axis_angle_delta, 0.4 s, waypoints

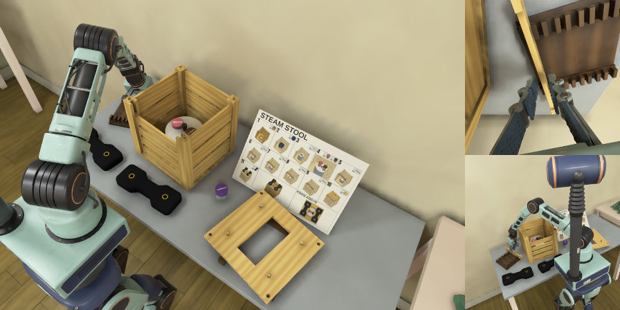R 614 338 92, 31 13 -94, -39 92 0, 22. Base. Camera -123 -533 1116, 55 32 -78, 56 -82 6

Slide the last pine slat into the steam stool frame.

position: -0.2 -0.1 -4.2; rotation: -0.01 0.02 -1.00 0.5
